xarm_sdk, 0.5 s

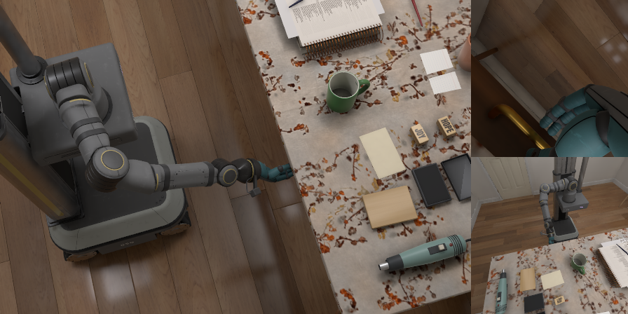R 568 -302 670, 100 0 9, 9 0 -100, 26, tips 13 20 105, 18 59 105, 3 59 105. Camera 307 -861 2372, 6 35 -94, 96 -27 -4
arm.set_servo_cartesian([568.1, -301.6, 670.2, -84.6, 0.1, -89.9])
arm.set_gripper_position(278)
arm.move_thumb(13.0, 20.1, 104.5)
arm.move_index(17.7, 58.7, 105.4)
arm.move_middle(3.5, 59.5, 105.5)

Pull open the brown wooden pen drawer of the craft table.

arm.set_servo_cartesian([579.2, -301.8, 670.0, -84.2, 0.1, -90.1])
arm.set_gripper_position(261)
arm.move_thumb(13.0, 22.9, 104.6)
arm.move_index(17.7, 56.3, 105.4)
arm.move_middle(3.5, 57.0, 105.5)
